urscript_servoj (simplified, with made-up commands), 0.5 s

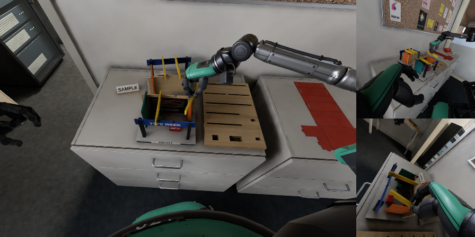R joints 62 65 -66 110 85 -50 -16, 480 -176 914, 2 3 -100, 58 82 3, 1, tips 15 38 124, 24 54 125, 7 54 125, -10 43 56, -22 41 51. L joints 19 41 11 81 104 -102 -25, 414 312 949, -42 -64 -64, -74 65 -17, 45, tips 15 -17 125, 24 -77 125, 6 -77 126, -10 -41 66, -21 -39 60. Torso joints 276. Base. Head -14 50. Camera 113 -19 1319, 55 -16 -82, -25 -97 2
right: servoj([1.0782, 1.1351, -1.1532, 1.9215, 1.4815, -0.8789, -0.2833])
right: rq_move(252)
right: set_thumb([0.015, 0.038, 0.124])
right: set_index([0.024, 0.054, 0.125])
right: set_middle([0.007, 0.054, 0.125])
right: set_ring([-0.010, 0.043, 0.056])
right: set_little([-0.022, 0.041, 0.051])
left: servoj([0.3319, 0.7087, 0.1856, 1.4189, 1.8205, -1.7810, -0.4401])
left: rq_move(136)
left: set_thumb([0.015, -0.017, 0.125])
left: set_index([0.024, -0.077, 0.125])
left: set_middle([0.006, -0.077, 0.126])
left: set_ring([-0.010, -0.041, 0.066])
left: set_little([-0.021, -0.039, 0.060])
set_torso([0.276])
set_base([0.000, 0.000, 0.0000])
set_head([-0.2502, 0.8686])

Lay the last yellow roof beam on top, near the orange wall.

right: servoj([1.0830, 0.9273, -1.1656, 1.7886, 1.5784, -0.9719, -0.5771])
right: rq_move(255)
right: set_thumb([0.017, 0.052, 0.119])
right: set_index([0.023, 0.047, 0.122])
right: set_middle([0.005, 0.048, 0.122])
right: set_ring([-0.010, 0.042, 0.056])
right: set_little([-0.021, 0.041, 0.052])
left: servoj([0.3307, 0.7085, 0.1864, 1.4218, 1.8207, -1.7804, -0.4383])
set_head([-0.2492, 0.8689])
